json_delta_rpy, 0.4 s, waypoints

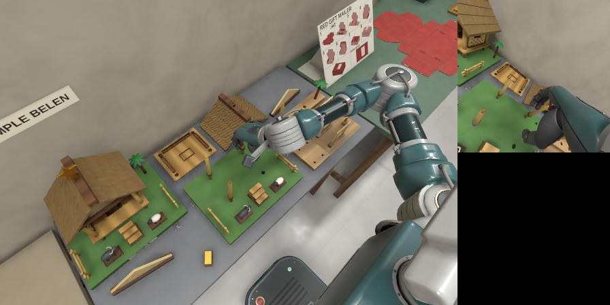R 483 -96 236, 2 -2 -100, 100 0 2, 49, tips 15 15 124, 24 78 125, 6 79 125, -10 40 66, -21 39 59. Base. Camera 213 198 897, 39 -33 -86, -67 -74 -2

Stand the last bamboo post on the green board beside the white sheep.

{"arm": {"position": {"x": 41.2, "y": -148.4, "z": -1.6}, "rotation": {"roll": 0.7, "pitch": 0.7, "yaw": 0.1}, "grip": 0.50, "thumb": {"thumb_x": 0.1, "thumb_y": 0.1, "thumb_z": 0.0}, "index": {"index_x": 0.0, "index_y": 0.1, "index_z": 0.0}, "middle": {"middle_x": 0.0, "middle_y": 0.1, "middle_z": 0.0}, "ring": {"ring_x": 0.0, "ring_y": 0.0, "ring_z": 0.2}, "little": {"little_x": 0.2, "little_y": 0.0, "little_z": 0.0}}, "base": {"forward": -0.2, "left": 0.1, "turn_left": 0.0}}
